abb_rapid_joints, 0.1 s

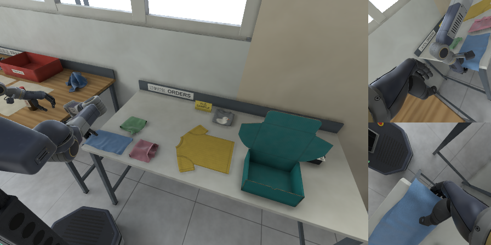R joints -8 83 -114 52 93 -81 -20, 474 -35 -3, -12 -79 -60, 9 60 -80, 75, tips 15 2 125, 21 91 126, 4 92 126, -12 92 121, -28 94 108. L joints 70 71 -71 108 90 -64 -16, 479 189 211, 15 -19 -97, -65 72 -24, 28, tips 15 -25 124, 21 -68 125, 4 -68 126, -12 -69 122, -28 -70 109. Torso joints 548. Base. Camera -322 -711 923, 75 7 -66, 13 -99 4
T_ROB_R: MoveAbsJ [-7.6,82.5,-114.3,51.9,93.4,-81.0,-20.2], vmax, fine, tool0;
T_ROB_R: g_MoveTo 74.6;
T_ROB_R: Set_thumb [15.1,2.1,124.8];
T_ROB_R: Set_index [21.2,91.3,125.6];
T_ROB_R: Set_middle [4.1,91.9,125.5];
T_ROB_R: Set_ring [-12.4,92.2,121.5];
T_ROB_R: Set_little [-27.9,93.5,107.6];
T_ROB_L: MoveAbsJ [69.6,71.0,-71.1,107.9,90.3,-63.8,-15.9], vmax, fine, tool0;
T_ROB_L: g_MoveTo 27.6;
T_ROB_L: Set_thumb [15.2,-25.4,124.1];
T_ROB_L: Set_index [20.7,-67.9,125.2];
T_ROB_L: Set_middle [4.1,-68.1,125.5];
T_ROB_L: Set_ring [-12.4,-68.5,121.8];
T_ROB_L: Set_little [-27.8,-70.3,109.3];
Set_torso [547.7];
Set_base [0.0,0.0,0.0];

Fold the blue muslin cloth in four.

T_ROB_R: MoveAbsJ [-7.4,82.9,-114.1,52.3,93.4,-81.4,-20.0], vmax, fine, tool0;
T_ROB_R: g_MoveTo 74.5;
T_ROB_R: Set_thumb [15.2,2.1,124.8];
T_ROB_R: Set_index [21.2,91.5,125.5];
T_ROB_R: Set_middle [4.2,91.4,125.5];
T_ROB_R: Set_ring [-12.4,92.8,121.8];
T_ROB_R: Set_little [-27.9,93.7,107.5];
T_ROB_L: Set_thumb [15.4,-24.7,123.8];
T_ROB_L: Set_middle [4.0,-67.6,125.2];
T_ROB_L: Set_ring [-12.5,-68.6,121.9];
T_ROB_L: Set_little [-27.8,-69.9,109.1];
Set_base [-0.1,-0.1,0.0];
